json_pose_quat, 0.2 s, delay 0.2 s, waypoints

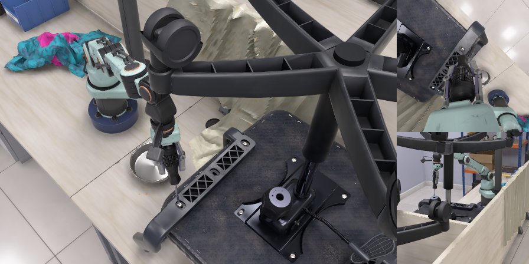R 460 236 1132, 17 9 -98, 17 -98 -6, 31. Camera 910 288 1828, -61 1 -79, 1 100 0
{"arm": {"position": [0.460, 0.236, 1.132], "rotation": [0.038, -0.992, -0.083, -0.090], "gripper": 0.031}}

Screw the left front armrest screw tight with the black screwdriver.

{"arm": {"position": [0.460, 0.237, 1.129], "rotation": [0.055, -0.987, 0.130, -0.078], "gripper": 0.022}}
